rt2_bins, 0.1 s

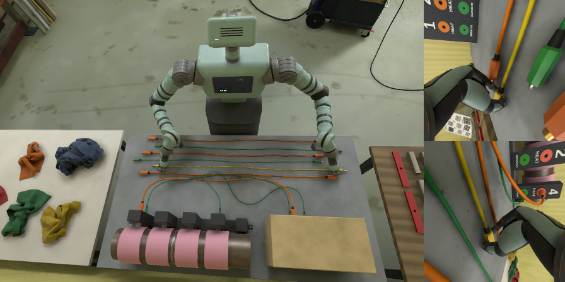R 393 -404 862, 1 -58 -82, 100 1 0, 10, tips 13 22 104, 13 54 105, 5 36 62. L 392 538 862, 0 58 -82, -100 0 0, 8, tips 12 -25 105, 13 -55 105, 5 -36 62. Base. Camera 826 26 2059, -44 -11 -89, -6 99 -9

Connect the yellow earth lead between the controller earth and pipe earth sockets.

0 128 128 128 128 128 128 238 128 128 128 128 127 128 128 128 128 128 128 128 128 128 128 247 128 126 128 128 129 128 128 128 128 128 128 128
